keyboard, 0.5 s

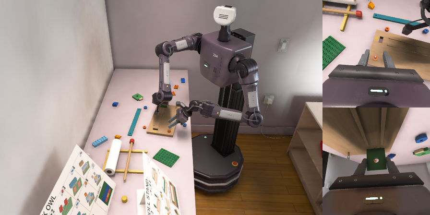R 5 1112 1539, 16 68 72, -98 0 22, 56. L 48 1090 1284, -73 68 3, 3 -1 100, 40. Base. Camera 1177, 0 60 80, 100 1 0

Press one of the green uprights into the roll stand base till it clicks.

R> d2 r6 w1 k1 x10
